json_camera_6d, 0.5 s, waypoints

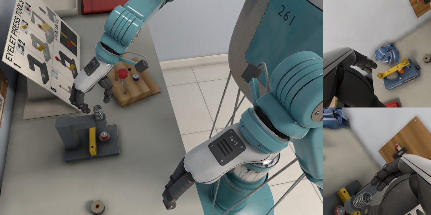R -173 -12 709, -3 61 79, -87 37 -32, 40, tips 15 19 124, 24 74 125, 6 74 125. L 64 122 441, -3 61 79, 90 -33 29, 96, tips 15 12 123, 21 -106 124, 4 -106 125. Base. Camera 761, 3 -61 -79
{"right": {"position": [-0.173, -0.012, 0.709], "rotation": [0.494, 0.696, -0.521, -0.869, 0.374, -0.323], "gripper": 0.040, "thumb": [0.015, 0.019, 0.124], "index": [0.024, 0.074, 0.125], "middle": [0.006, 0.074, 0.125]}, "left": {"position": [0.064, 0.122, 0.441], "rotation": [-0.444, -0.718, 0.536, 0.896, -0.334, 0.294], "gripper": 0.096, "thumb": [0.015, 0.012, 0.123], "index": [0.021, -0.106, 0.124], "middle": [0.004, -0.106, 0.125]}, "base": [0.000, 0.000, 0.000]}

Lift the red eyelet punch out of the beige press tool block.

{"right": {"position": [-0.157, -0.077, 0.743], "rotation": [0.494, 0.696, -0.521, -0.869, 0.376, -0.322], "gripper": 0.048, "thumb": [0.015, 0.015, 0.124], "index": [0.024, 0.078, 0.125], "middle": [0.006, 0.078, 0.125]}, "left": {"position": [0.064, 0.122, 0.441], "rotation": [-0.444, -0.717, 0.537, 0.895, -0.332, 0.296], "gripper": 0.096, "thumb": [0.015, 0.012, 0.123], "index": [0.021, -0.106, 0.124], "middle": [0.004, -0.106, 0.125]}, "base": [0.000, 0.000, 0.000]}
